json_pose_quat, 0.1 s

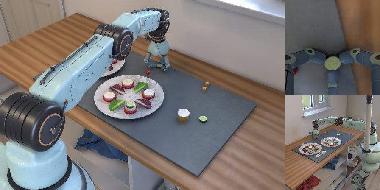R 709 169 13, 11 2 -99, 70 -72 6, 27, tips 0 -21 133, 19 11 134, -19 11 133. Base. Camera -267 -574 829, 59 51 -63, 65 -76 -2
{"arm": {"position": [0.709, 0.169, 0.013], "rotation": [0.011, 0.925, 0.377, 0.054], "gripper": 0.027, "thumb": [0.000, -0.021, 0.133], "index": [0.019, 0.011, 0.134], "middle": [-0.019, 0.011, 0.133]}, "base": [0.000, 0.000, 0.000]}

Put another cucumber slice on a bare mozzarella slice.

{"arm": {"position": [0.709, 0.169, 0.012], "gripper": 0.013, "thumb": [0.000, -0.021, 0.131], "index": [0.016, 0.010, 0.131], "middle": [-0.016, 0.009, 0.130]}}
